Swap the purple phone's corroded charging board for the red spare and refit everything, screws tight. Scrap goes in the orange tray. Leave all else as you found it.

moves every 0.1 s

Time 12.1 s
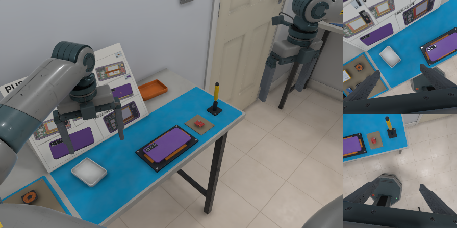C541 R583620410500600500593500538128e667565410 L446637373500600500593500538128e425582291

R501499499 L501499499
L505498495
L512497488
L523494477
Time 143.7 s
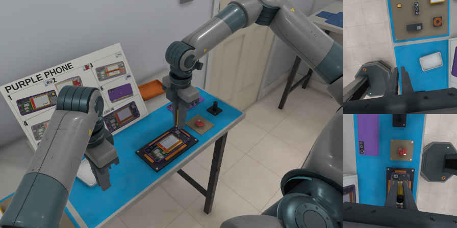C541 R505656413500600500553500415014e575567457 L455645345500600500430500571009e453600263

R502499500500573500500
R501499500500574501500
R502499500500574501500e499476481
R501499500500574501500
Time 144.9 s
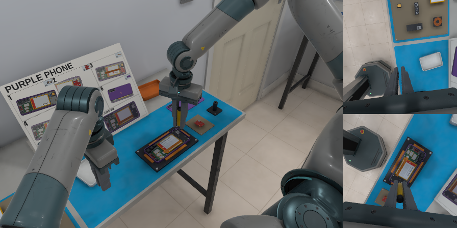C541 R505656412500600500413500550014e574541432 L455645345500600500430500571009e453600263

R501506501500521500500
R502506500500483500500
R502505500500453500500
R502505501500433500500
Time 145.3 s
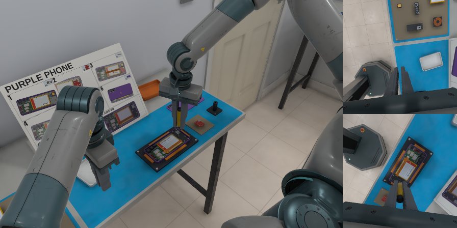C541 R505657412500600501405500530014e573541432 L455645345500600500430500571009e453600263

R501505501499427500500
R501505501499425500500
R501505500499425500500e499531532
R501505500499425501500
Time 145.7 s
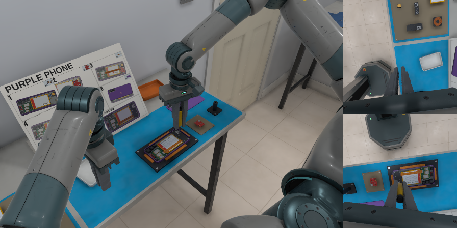C541 R505657413500600500416501445014e574550444 L455645345500600500430500571009e453600263

R501505500499424501500
R501505500499424500500
R501505500499424500500e498532523
R501505500499425500500e498530520
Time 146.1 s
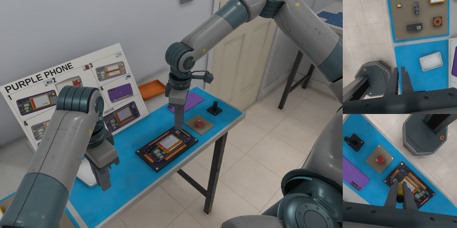C541 R505657413501600501491501400014e574559452 L455645345500600500430500571009e453600263

R501505500499425501500e498530519
R501505500499425501500e498530518
R501505500499425500500e498530517
R501505500499425500500e497530515
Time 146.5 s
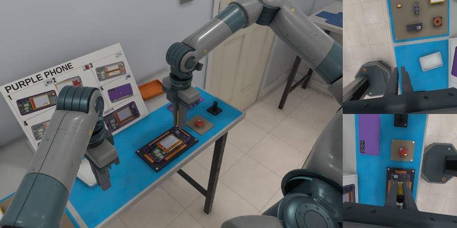C541 R505657413500600501572501430014e574567457 L455645345500600500430500571009e453600263

R501505499499425500500e497528513
R501505499499426500500e497528512
R502505499499427500500e497526510
R502505500499428500500e497525509
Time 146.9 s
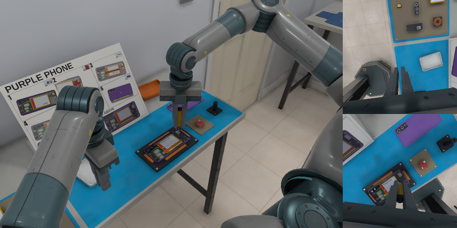C541 R505657413499600501599500511014e574574461 L455645345500600500430500571009e453600263

R502505500499428499500e497524508
R502505500499428499500e497523507
R502505500499428499500
R502505500499428499500
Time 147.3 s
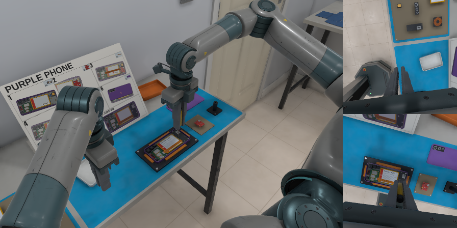C541 R505657413500600501557500582014e573580463 L455645345500600500430500571009e453600263

R502505500499428499500
R502505500499443500500
R502505500499466500500
hold
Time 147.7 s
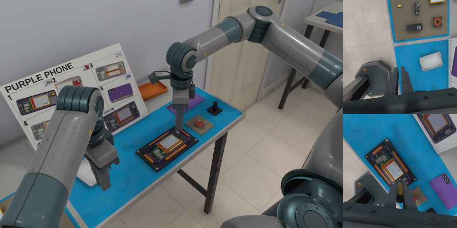C541 R505657413499600500501500600014e573586465 L455645345500600500430500571009e453600263

hold
hold
hold
R502500500500500500500e499499499
R502496500500505500500e499496498
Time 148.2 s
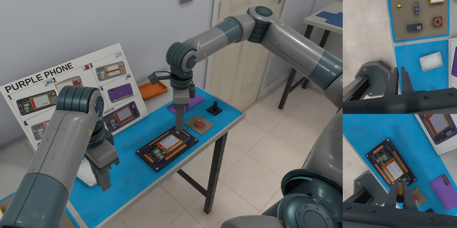C541 R505657413499600500499500600014e573586465 L455645345500600500430500571009e453600263

R502496500500525500500e500491497
R501496501500547500500e501489497
R501497500500562500500e501486496
R501498500499568500500
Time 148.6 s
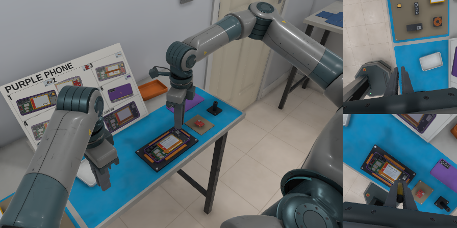C541 R505656413500600500543500590014e573582463 L455645345500600500430500571009e453600263

R502499500499570500500
R501499500500570500500e501485494
R502499500500571500500
R501499500500572500500
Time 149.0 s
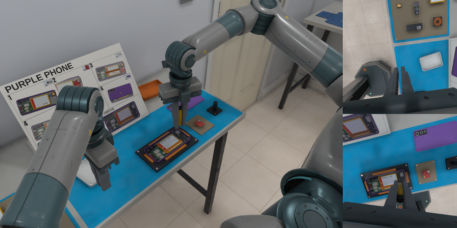C541 R505656413500600500596500527014e574576462 L455645345500600500430500571009e453600263

R501499500500573501500e501481492
R501499500500573500500
R502499500500573500500
R502499500500574500500e501478488
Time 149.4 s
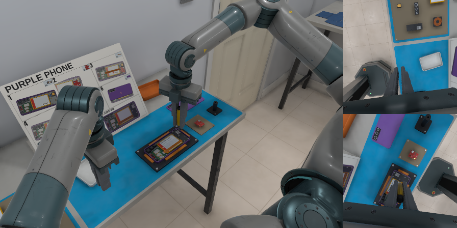C541 R505656413500600500582500443014e574569459 L455645345500600500430500571009e453600263

R501499500500574501500
R501499500500574501500
R502499500500573500500e500477483
R502499500500573500500
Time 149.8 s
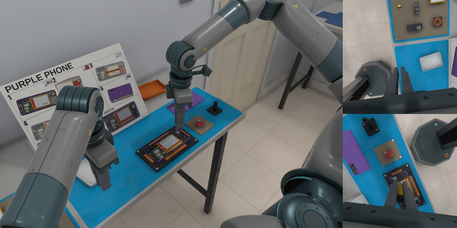C541 R505656413500600500507500400014e575561454 L455645345500600500430500571009e453600263

R501499500500574500500
R501498500500574500500
R501499500500574500500e497474473
R501499500500573500500
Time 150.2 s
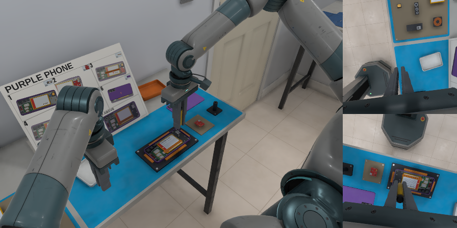C541 R505656413500600499426500433014e575552446 L455645345500600500430500571009e453600263

R502499500500573500500
R502499500500573500500
R502498500500574500500
R501499500500573500500
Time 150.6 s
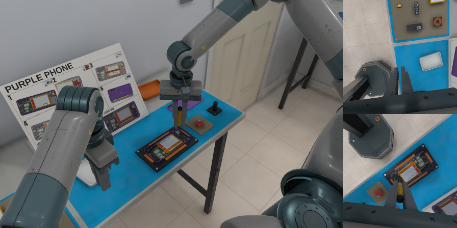C541 R505656412500600499401500515014e574542435 L455645345500600500430500571009e453600263

R501501501500556500500
R501506501
R501507501500493500500
R501505500500460500500
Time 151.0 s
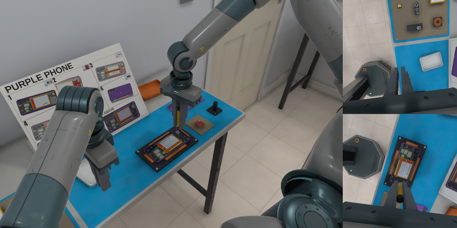C541 R505657413500600500418500557014e573539428 L455645344500600500430500571009e453600263

R501505500500438500500
R501505500500428500500
R501505500500426500500
R501505500499425500500
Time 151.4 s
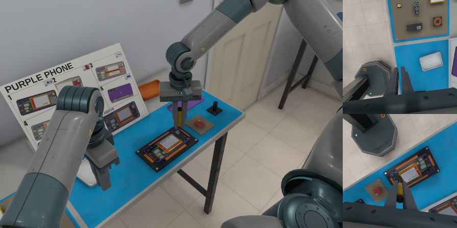C541 R505657413500600501402500482014e574546439 L455645345500600500430500571009e453600263

R501505500499425500500e500531533
R501505500499424500500e500531530
R501505500499424501500e500531527
R501505500499425501500e500532526
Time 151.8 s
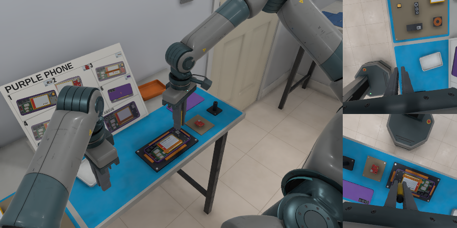C541 R505657413500600501453501412014e574555448 L455645345500600500430500571009e453600263

R501505500499425500500e499532524
R501505500498425500500e498532522
R501505500499424500500
R501505500499425500500
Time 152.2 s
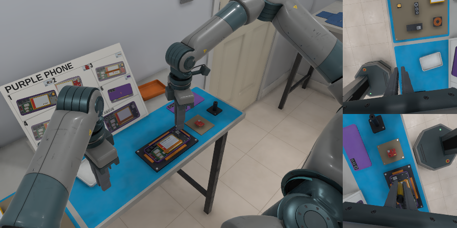C541 R505657413500600501539501408014e574564455 L455645345500600500430500571009e453600263

R501505500499425500500
R501505500499425500500e497529514
R501505500498425500500e498527513
R501505500499426500500e498525511
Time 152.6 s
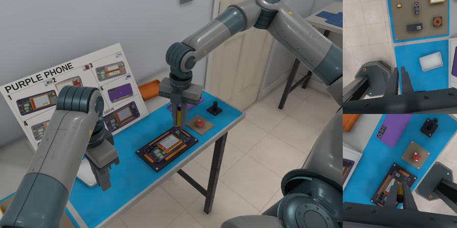C541 R505657413500600501596500473014e574572460 L455645345500600500430500571009e453600263

R501505500499428500500e497524509
R501505499499428500500
R501505499499428500500
R502505499499428500500
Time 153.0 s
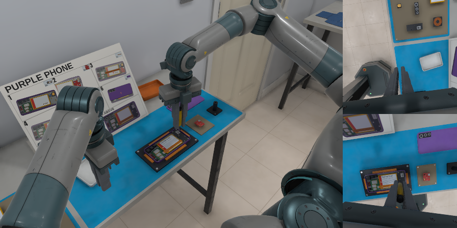C541 R505657413500600501583500555014e574578462 L455645345500600500430500571009e453600263

R502505500499428500500e497522506
R502505500499429499500e497520505
R502505500499437499500e497518504
R502505500500459499500
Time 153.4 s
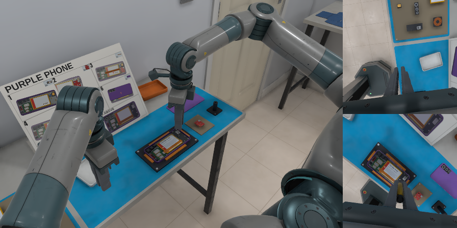C541 R505657413500600500516500599014e573584464 L455645345500600500430500571009e453600263

hold
hold
R502505500499498500500
hold
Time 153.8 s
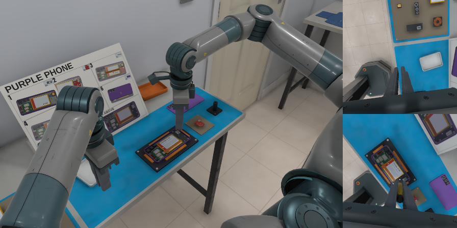C541 R505657413500600501499499600014e573584464 L455645345500600500430500571009e453600263

hold
R502501500499500500500
R502496500500505500500
R502496500500525500500
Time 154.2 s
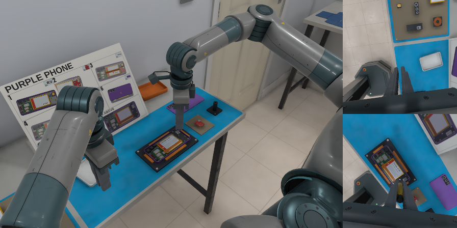C541 R505657413500600500501500600014e573585464 L455645345500600500430500571009e453600263

R501496500500547500500
R501497500500563500500e501487496
R501498500499568500500
R502499501499570500500e501483494
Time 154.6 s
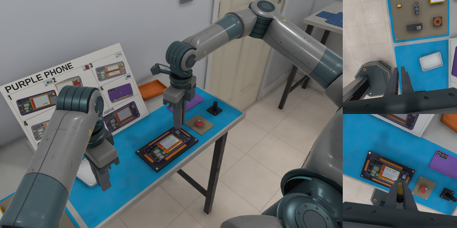C541 R505656413500600500561500579014e573580463 L455645345500600500430500571009e453600263

R501499500499570500500
R502499500500571500500
R502499500500572500500
R501499500500573500500e501480491
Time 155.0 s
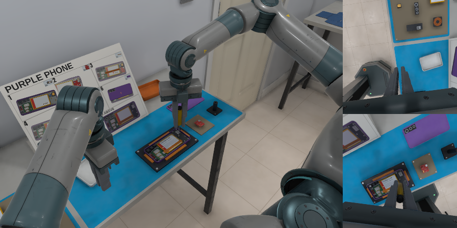C541 R505656413500600500600500505014e574574461 L455645345500600500430500571009e453600263

R501499500500573500500
R501499500500573500500
R502499500500573500500
R502499500500574501500e501477486
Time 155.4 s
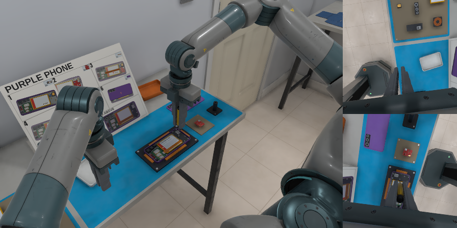C541 R505656413500600499567499426014e575567457 L455645345500600500430500571009e453600263

R502499500500574500500
R501499500500574500500
R501499500500573500500e498476479
R501499500501573500500
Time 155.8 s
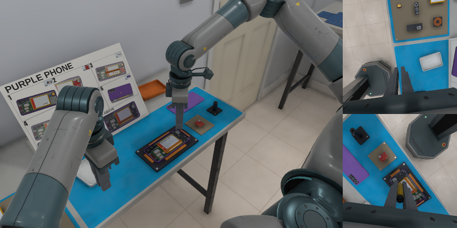C541 R505656413500600499484499401014e575558452 L455645345500600500430500571009e453600263

R502499500501573500500
R502499500500574500500
R502499500500574500500
R501499500500574500500e496475468
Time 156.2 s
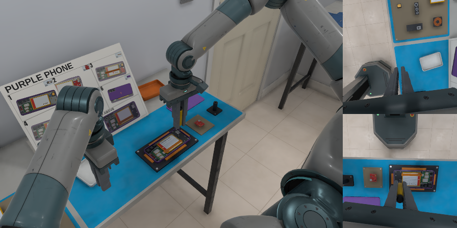C541 R505656413500600500413500450014e575549443 L455645345500600500430500571009e453600263

R501498500500573500500
R501498500500573500500
R501499500500573500500
R501502501500556500500
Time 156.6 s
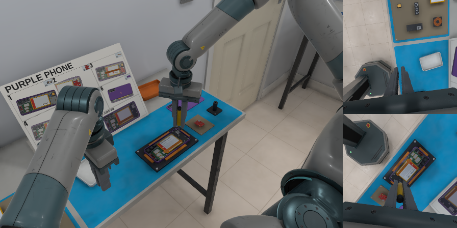C541 R505656412500600500407500536014e574540430 L455645345500600500430500571009e453600263

R501506501
R502507500500493500500
R502505500500460500500e499522531
R502505500500438500500e501531545
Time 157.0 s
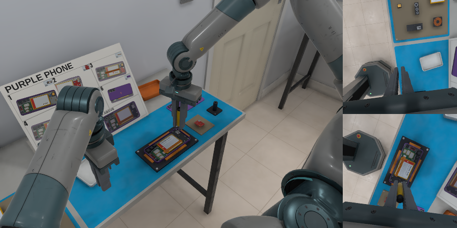C541 R505657412500600500410500544014e573540429 L455645344500600500430500571009e453600263

R502505500499428500500
R502505501499426500500
R502505500499425500500
R502505500499425500500
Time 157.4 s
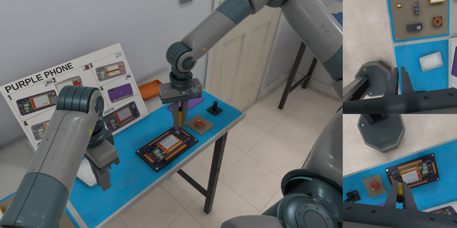C541 R505657413500600501408500461014e575549443 L455645345500600500430500571009e453600263

R501505500499424500500
R501505500499425500500e498532526
R501505500499425500500e497531522
R501505500499425500500e497530520
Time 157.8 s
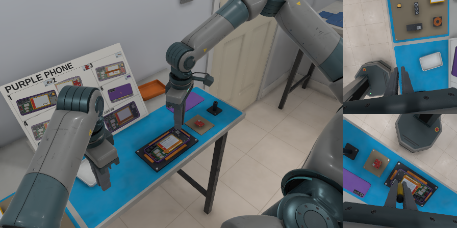C541 R505657413500600500473500404014e575559452 L455645345500600500430500571009e453600263

R501505500499424500500e497531519
R501505500499424500500
R501505500499425500500
R501505500499425500500
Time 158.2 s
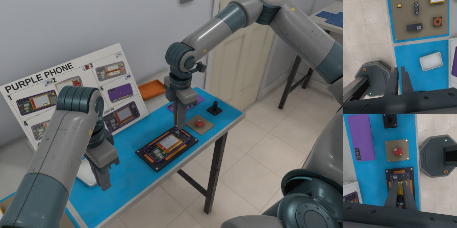C541 R505657413500600501559501419014e574567457 L455645345500600500430500571009e453600263

R501505500499425500500e498527513
R501505500499425500500e498525511
R501505500499427500500e498524510
R501505500499428500500e498525510
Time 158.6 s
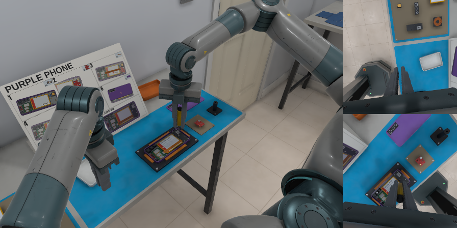C541 R505657413500600501600500494014e574574461 L455645345500600500430500571009e453600263

R501505500499428500500e498524509
R501505500499428500500e498524508
R501505499499428500500e497522506
R501505499499428500500
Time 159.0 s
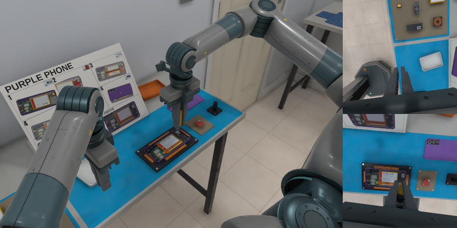C541 R505657413500600501570500571014e573581463 L455645345500600500430500571009e453600263

R502505500499428500500
R502505500499437500500
R502505500499459500500
hold
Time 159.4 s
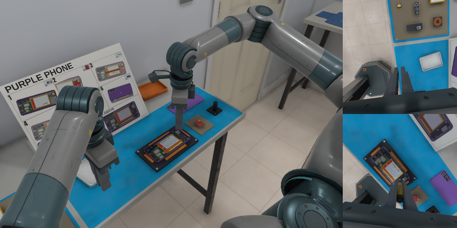C541 R505657413499600500504500600014e573586464 L455645345500600500430500571009e453600263

hold
hold
hold
R502501500499500500500
R502497500499505500500
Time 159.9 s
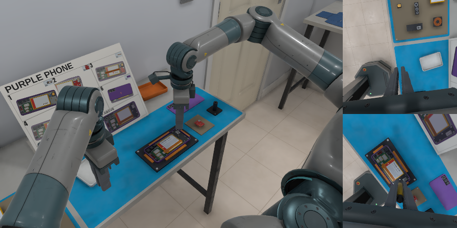C541 R505657413499600500500500600014e573586465 L455645345500600500430500571009e453600263

R501496500499525500500e500491497
R501496500500547500500
R501497500500562500500
R502498500500568500500
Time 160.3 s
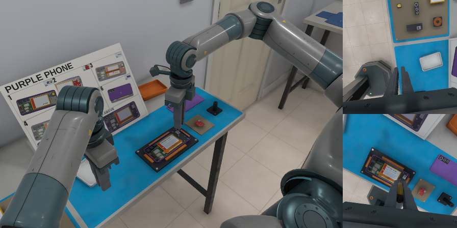C541 R505656412500600500552500585014e573582464 L455645345500600500430500571009e453600263

R502499501500570500500e501486495
R501499501500570500500
R501499500500571500500
R501499499499572501500e501482493
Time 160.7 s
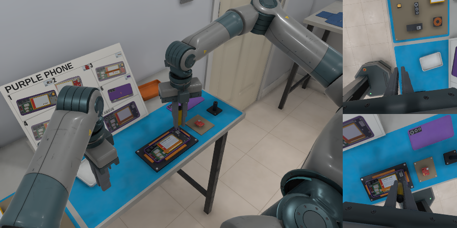C541 R505656413500600500599500517014e574577462 L455645345500600500430500571009e453600263

R502499499499573501500
R502499500500573501500
R502499500500573500500e500480489
R501499500500574500500
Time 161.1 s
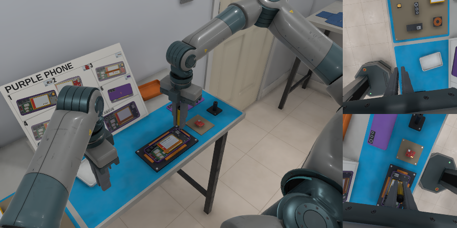C541 R505656413500600500575500434014e575570459 L455645345500600500430500571009e453600263

R501499500500574500500
R501499500500574500500e500478485
R501499500500573500500
R501499500500573500500
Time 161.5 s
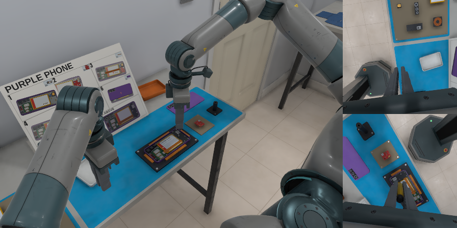C541 R505656413500600500496500400014e575561454 L455645345500600500430500571009e453600263

R501499500500573501500
R502499501500574501500e499474477
R502499500500574500500
R502498500500574500500
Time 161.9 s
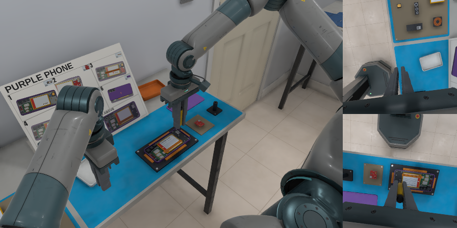C541 R505656413500600500419500441014e575552446 L455645345500600500430500571009e453600263

R501498500500573500500
R501499501500573500500
R501499500500573500500
R501499500500573500500
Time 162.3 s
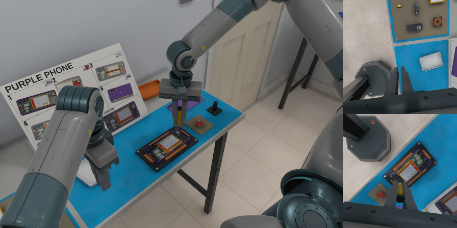C541 R505656413500600500403500526014e575543436 L455645345500600500430500571009e453600263

R501502500500556500500
R502506500500531500500
R502507501500494500500
R502506501500461500500
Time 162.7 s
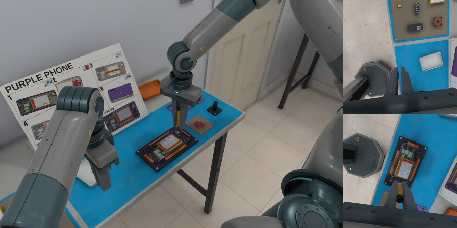C541 R505657412499600500415499552014e573540429 L455645344500600500430500571009e453600263

R502506501500438500500
R502506501500428499500
R501506501500425500500e499529534
R501506500500424500500
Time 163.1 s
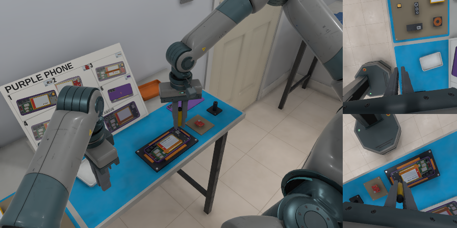C541 R505657413500600500404500471014e574547440 L455645345500600500430500571009e453600263

R501506500499424500500
R501506500499425500500
R502506501499425500500
R502506501499425500500e499531524
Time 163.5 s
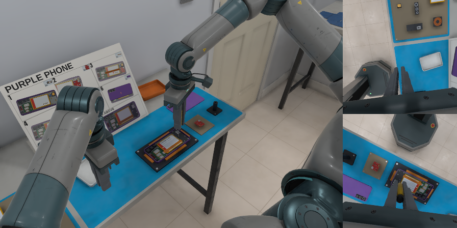C541 R505657413500600501462501407014e574556449 L455645345500600500430500571009e453600263

R502506500499425500500e498530521
R501506500499425500500e497530519
R501506500499424500500e497530518
R501506500499424500500
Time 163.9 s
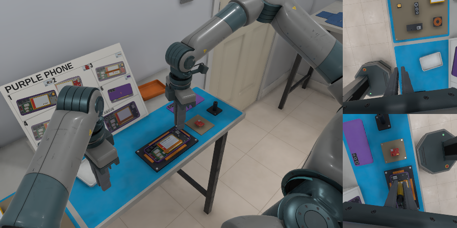C541 R505657413500600501549500413014e574564455 L455645345500600500430500571009e453600263

R501506500499424500500
R501506500499425500500
R501506500499426500500e498527512
R501506500499427500500e499525511
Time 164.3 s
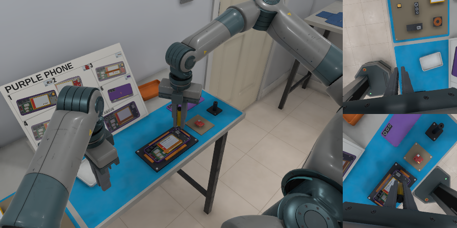C541 R505657413500600501599500483014e574573460 L455645345500600500430500571009e453600263

R501506500499428500500e498523509
R501506500499428500500e498524509
R501506500499428500500e497524508
R501506500499428500500e497524507
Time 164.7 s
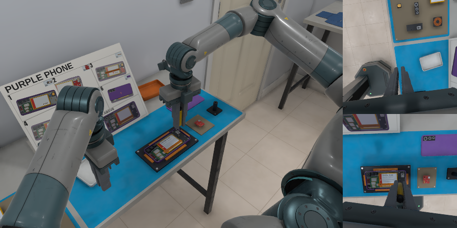C541 R505657413500600501577500564014e574578462 L455645345500600500430500571009e453600263

R502506500499428500500e496524506
R502506500499428500500e497523506
R502506500499437500500e497518504
R502506500499459499500e497513502
